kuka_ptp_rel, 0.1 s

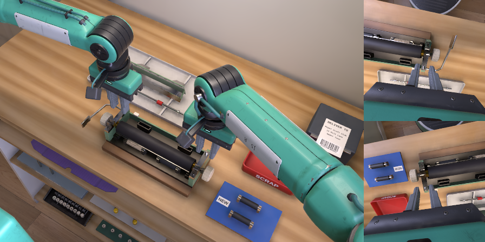R joints 108 50 -111 115 -82 79 -120, 520 -237 105, -1 0 -100, -2 100 0, 22. L joints 90 20 -88 104 90 -92 84, 517 1 104, 0 0 -100, -1 100 0, 22. Torso joints 565. Base. Camera 102 -382 812, 52 27 -81, 51 -86 5

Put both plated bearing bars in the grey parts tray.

R: PTP_REL {A1 -0.76, A2 -0.16, A3 -0.34, A4 0.09, A5 -1.02, A6 -0.65, A7 0.65}
L: PTP_REL {A1 -0.67, A2 0.01, A3 -0.40, A4 0.00, A5 -0.77, A6 0.47, A7 0.00}
